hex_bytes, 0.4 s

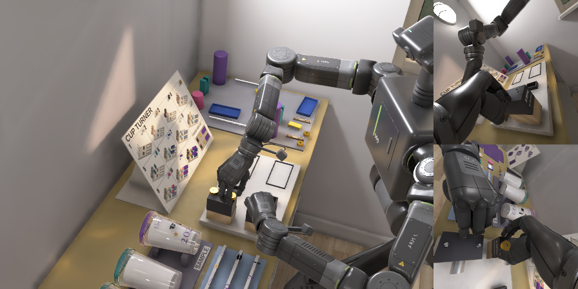R 112 1101 1111, 0 100 0, -72 0 -70, 30, tips 15 25 124, 24 69 126, 7 69 125, -10 40 66, -21 39 59. L 191 1109 1064, -4 84 54, 9 54 -83, 0, tips 21 -44 80, 18 -46 123, 6 -43 75, -10 -40 67, -22 -39 60. Base. Camera 2029, 3 63 77, 100 -6 0

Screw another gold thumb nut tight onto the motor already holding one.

8697B2803800800800B228008008008008008008008008008008008008008008007FF800801800800800FFF8008008007F47F180B800800800800800800800800800800800800
